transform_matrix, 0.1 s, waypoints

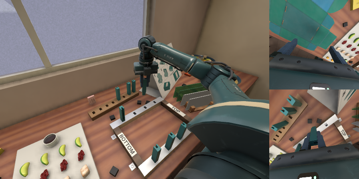R 470 -395 154, 0 0 -100, -47 -88 0, 20. L 340 418 216, 0 0 -100, 30 -95 0, 110. Base. Camera 99 -52 488, 65 -48 -59, -60 -80 0
right matrix: 0.885 -0.466 0.001 0.470 -0.466 -0.885 0.002 -0.395 0.000 -0.002 -1.000 0.154; gripper: 0.020
left matrix: 0.953 0.302 0.000 0.340 0.302 -0.953 0.000 0.418 0.000 0.000 -1.000 0.216; gripper: 0.110
base: 0.000 0.000 0.000

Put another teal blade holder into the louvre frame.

right matrix: 0.837 -0.547 -0.007 0.468 -0.547 -0.837 -0.003 -0.398 -0.004 0.006 -1.000 0.155; gripper: 0.000
left matrix: 0.955 0.297 -0.001 0.340 0.297 -0.955 0.002 0.418 0.000 -0.002 -1.000 0.217
